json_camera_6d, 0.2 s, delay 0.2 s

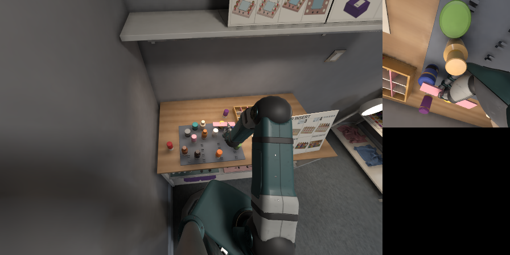R 263 -10 923, 20 -75 63, -21 60 78, 2, tips 15 38 125, 25 53 126, 7 57 125. Base. Head 35 58. Camera 850, 0 -53 -85
{"arm": {"position": [0.263, -0.010, 0.923], "rotation": [0.958, 0.286, 0.033, -0.205, 0.597, 0.776], "gripper": 0.002, "thumb": [0.015, 0.038, 0.125], "index": [0.025, 0.053, 0.126], "middle": [0.007, 0.057, 0.125]}, "base": [0.000, 0.000, 0.000], "head": [0.615, 1.014]}

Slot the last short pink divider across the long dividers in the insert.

{"arm": {"position": [0.263, -0.012, 0.919], "rotation": [0.958, 0.287, 0.032, -0.205, 0.597, 0.776], "gripper": 0.000, "thumb": [0.017, 0.054, 0.118], "index": [0.022, 0.045, 0.122], "middle": [0.006, 0.049, 0.121]}, "base": [0.000, 0.000, 0.000], "head": [0.615, 1.014]}
